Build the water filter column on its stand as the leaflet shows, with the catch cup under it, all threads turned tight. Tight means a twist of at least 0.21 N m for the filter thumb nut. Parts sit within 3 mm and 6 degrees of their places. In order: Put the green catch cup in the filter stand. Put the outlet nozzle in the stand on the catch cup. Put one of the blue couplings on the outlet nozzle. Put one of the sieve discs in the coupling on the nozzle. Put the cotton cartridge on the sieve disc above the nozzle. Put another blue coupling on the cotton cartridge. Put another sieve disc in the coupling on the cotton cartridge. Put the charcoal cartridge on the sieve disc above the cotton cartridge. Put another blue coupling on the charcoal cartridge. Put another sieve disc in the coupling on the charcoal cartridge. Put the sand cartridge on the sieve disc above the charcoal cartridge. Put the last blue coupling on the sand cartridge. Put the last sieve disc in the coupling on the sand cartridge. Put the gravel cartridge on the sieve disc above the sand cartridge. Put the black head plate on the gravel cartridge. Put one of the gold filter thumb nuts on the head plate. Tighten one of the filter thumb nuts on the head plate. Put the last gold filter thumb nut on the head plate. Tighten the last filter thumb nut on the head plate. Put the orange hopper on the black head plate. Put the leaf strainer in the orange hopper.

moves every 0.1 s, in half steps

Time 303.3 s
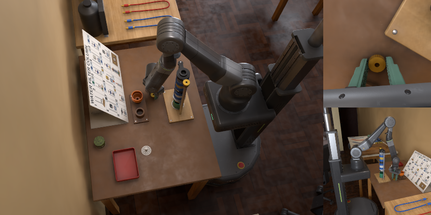C564 R497870450500600500571500430029e512722433

hold
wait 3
R502486499
R502468499
R500444500501496502500
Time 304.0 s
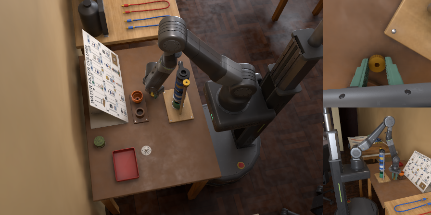C564 R497867450500600500571500430029e515719433

R499426498500490500500
R498408496500486500500
R498398496500484500500
R502394495500484500500
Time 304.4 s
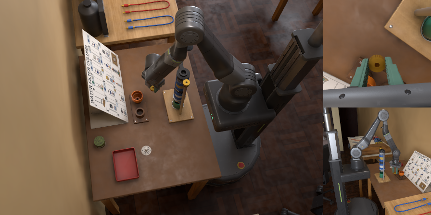C564 R497848450500600500578500437029e530705432

R505394496500486500500
R507396497502486499500
R511396495502484499500
R515396495499484498500
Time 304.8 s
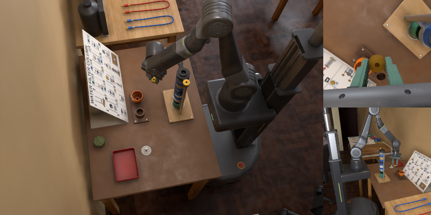C564 R498825449500600501584501446029e551693430

R518396496499486498500
R522398496500486500500
R528400494500484500500
R536402492500484500500
